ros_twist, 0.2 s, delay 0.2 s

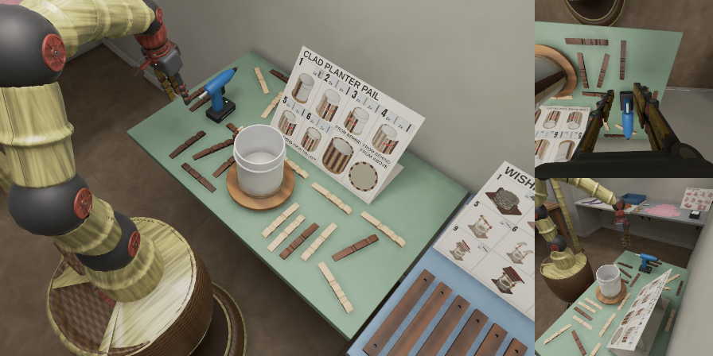R 435 274 211, 15 1 -99, -10 100 0, 40. Base. Camera 23 -472 1001, 40 38 -83, 69 -72 0

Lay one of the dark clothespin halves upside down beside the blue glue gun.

twist: {linear: {x: 0.116, y: 0.002, z: -0.235}, angular: {x: 0.00, y: -0.01, z: -0.02}}
gripper: {position: 0.040}
cmd_vel: {linear: {x: 0.000, y: 0.000}, angular: {z: 0.00}}
